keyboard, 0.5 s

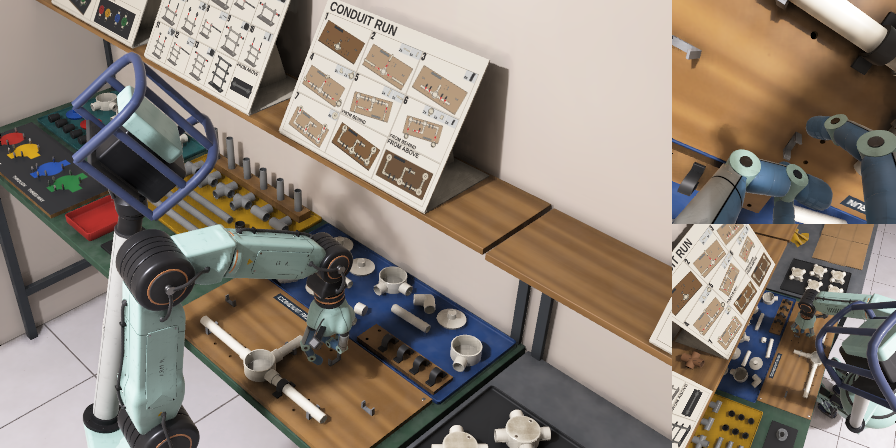R -5 1230 1254, 5 100 0, -67 3 74, 42, tips 0 27 108, 26 15 147, -26 15 147. Base. Camera 1294, 0 58 81, 100 0 0

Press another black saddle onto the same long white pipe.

> d93 r1 w53 i3 q1 l1
